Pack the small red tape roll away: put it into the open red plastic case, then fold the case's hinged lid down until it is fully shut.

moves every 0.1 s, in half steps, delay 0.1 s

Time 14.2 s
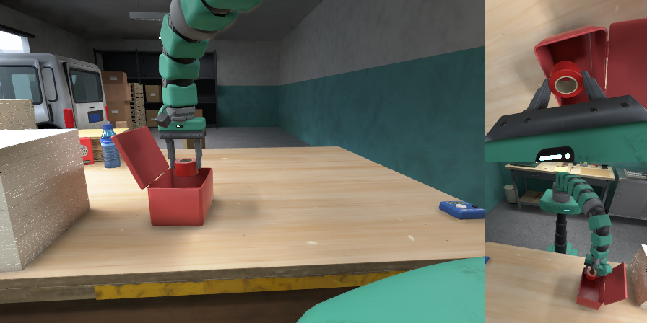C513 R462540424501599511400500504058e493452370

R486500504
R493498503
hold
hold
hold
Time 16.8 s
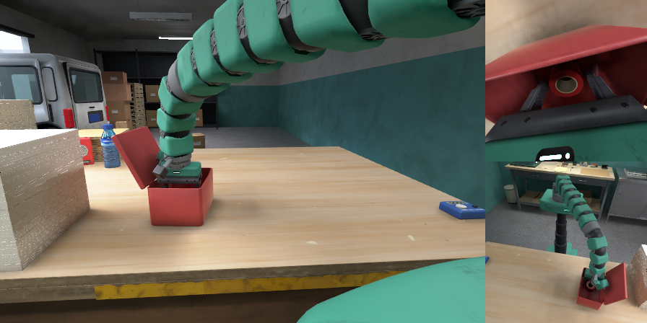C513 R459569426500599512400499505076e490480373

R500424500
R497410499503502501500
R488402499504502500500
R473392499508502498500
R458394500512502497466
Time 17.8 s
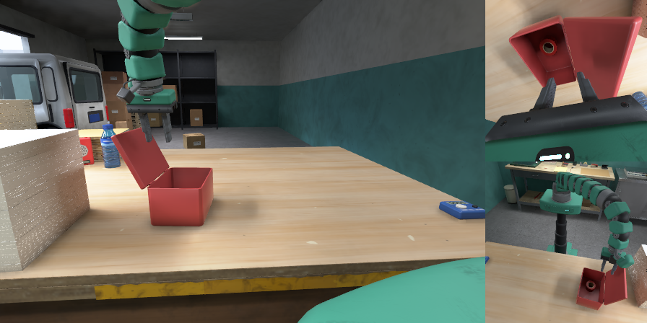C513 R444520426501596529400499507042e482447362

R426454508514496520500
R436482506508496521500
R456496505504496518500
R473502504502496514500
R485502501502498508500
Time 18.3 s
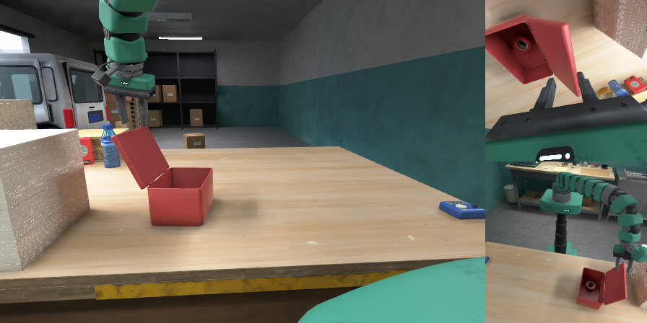C513 R429511428486592536401484503042e479445360

hold
R499498498501500502500
R502498499
hold
R499500498
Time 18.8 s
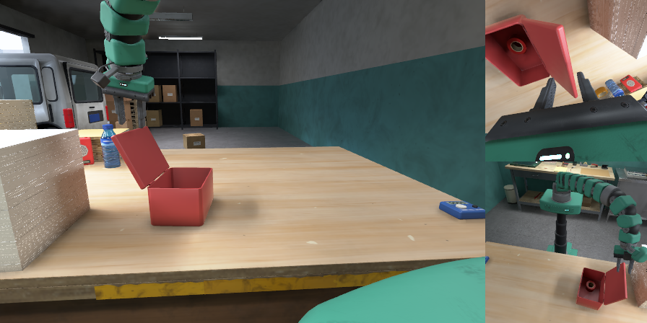C513 R428512428483592537402481503042e479445360

R497512499
R493528499
R490540498
R494540496
R509526496499500503500
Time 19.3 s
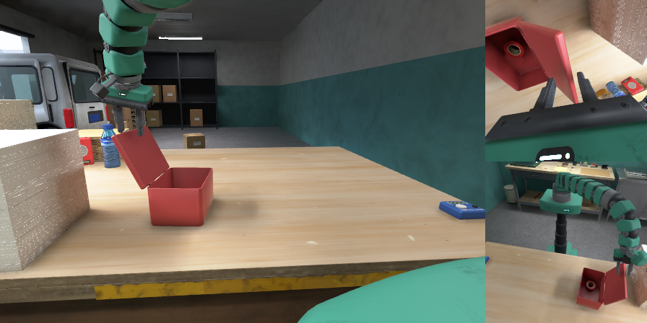C513 R426518428483591537402481503042e478449360

R527508496498500505500
R541490498498500510500
R554484497496498511500
R569482496495498513500
R582484495494498516500
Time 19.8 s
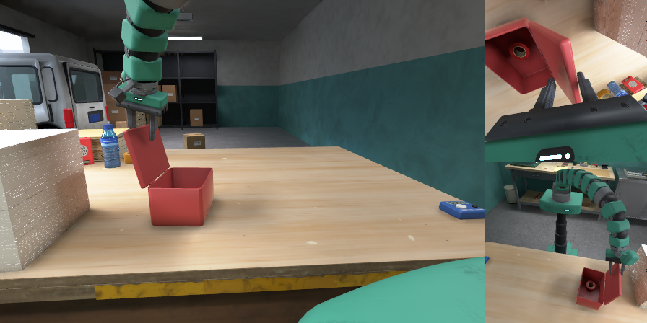C513 R435520428476591535403474502042e485442360

R590496493493498519500
R588506494492498519500
R577522495491498522500
R569532496491496524500
R561552493491494524500
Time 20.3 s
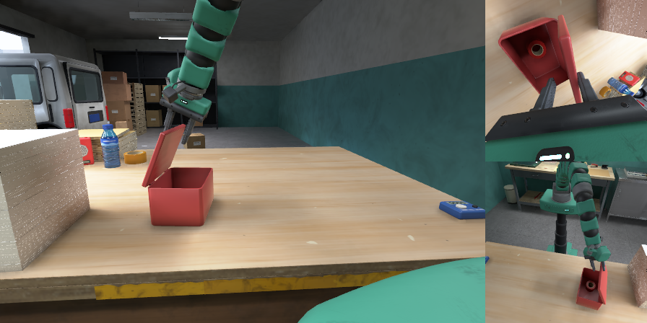C513 R458522427458586529410456503042e505431363

R552566493491494524500
R548574493492496521500
R539570495495496518500
R530558497498496514500
R521546497498498510500
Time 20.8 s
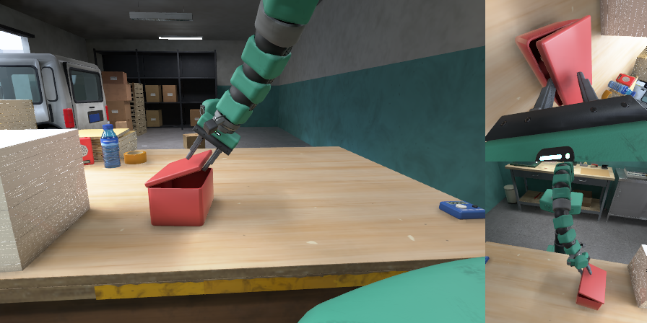C513 R470540426441578521421439502042e525445371

R513526498498500505500
R506512499
R504506498
R503504496
hold
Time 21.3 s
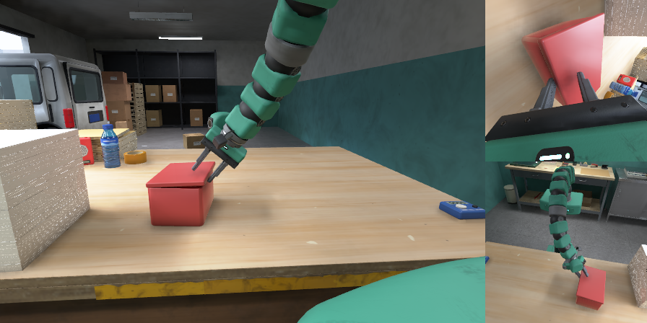C513 R473546426438576520423436502042e529454373

R502500499
hold
R502502499
R501502497
R501502497
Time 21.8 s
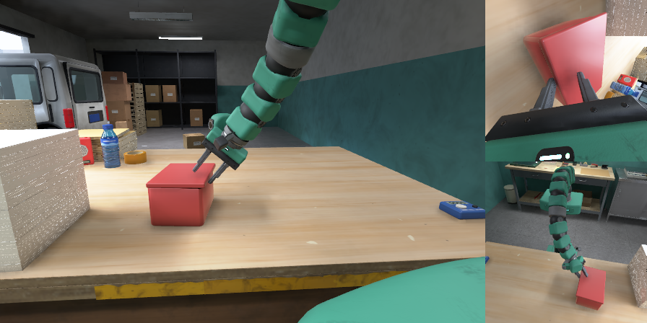C513 R473547426438576520423436502042e529454373

R502500499
R502500499
hold
R501498497
hold
hold
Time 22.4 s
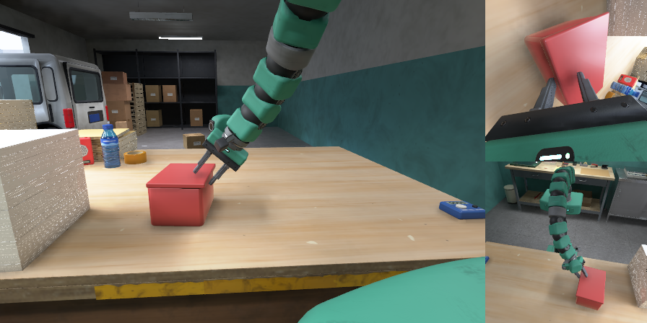C513 R474548426438576520423436502042e529455373

R514496498
R532490498500500500540
R547472497500500500540
R556452496499500498540
R554432497497500495540
R548420499497500493532
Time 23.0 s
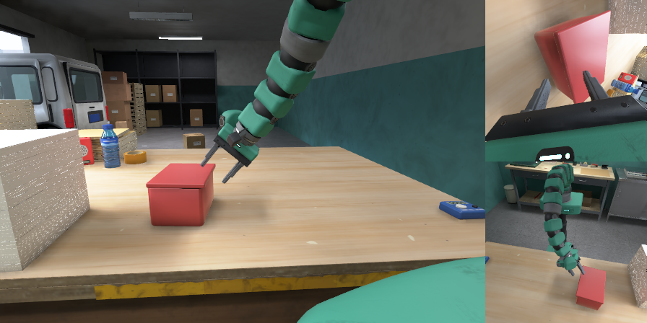C513 R483543426439576520422437502078e537450373

R539418499496500491500
R533420500496500491500
R521440497496500491500
R513460498497500493500
R506476499
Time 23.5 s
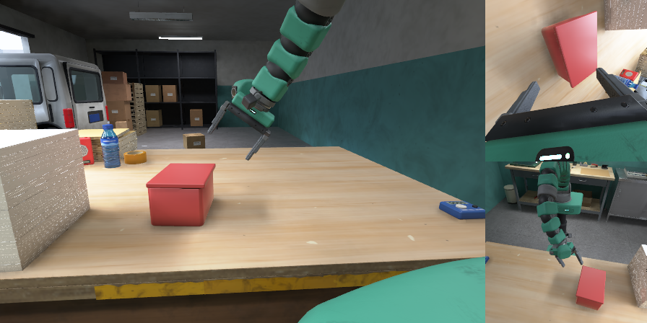C513 R492525426445581519418443505110e542432369

hold
hold
hold
hold
hold
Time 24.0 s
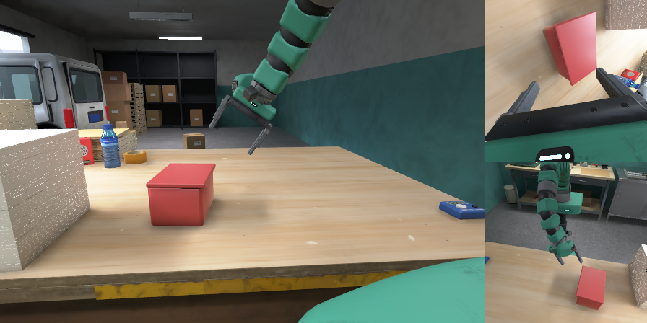C513 R493522426446582518417445505110e542430369

hold
hold
hold
hold
hold
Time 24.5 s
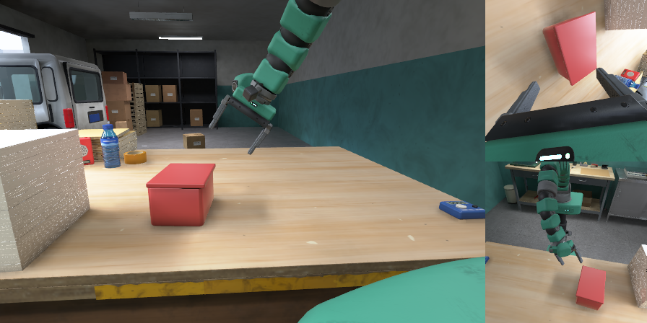C513 R493522426446582518417444505110e542430369

done
